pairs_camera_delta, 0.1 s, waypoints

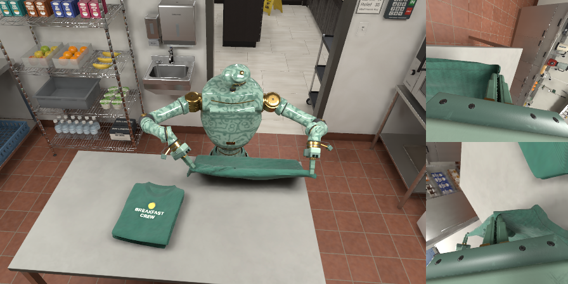R -106 124 1526, 61 78 14, -56 30 77, 2. L 493 152 1498, -10 99 -7, -11 -9 -99, 3. Base. Camera 1297, 0 -75 -66

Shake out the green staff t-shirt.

R: position x=-8 y=+24 z=-12 rotation rx=-0.7 ry=+1.5 rz=-0.2 grip=-2 | L: position x=+2 y=+25 z=-12 rotation rx=+0.3 ry=+0.7 rz=+0.0 grip=+2
